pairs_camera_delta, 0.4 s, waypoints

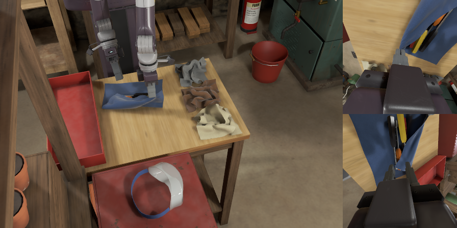R -219 -156 1487, 26 94 21, 8 20 -98, 31. L -77 -80 1401, 5 75 66, -20 -64 74, 1. Base. Camera 1874, -3 -68 -74

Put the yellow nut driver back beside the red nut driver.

R: position x=-32 y=-6 z=+16 rotation rx=-4.8 ry=+1.3 rz=+1.6 | L: position x=+0 y=+0 z=+0 grip=+1 | base forward=+0 left=+0 turn_left=+0.0
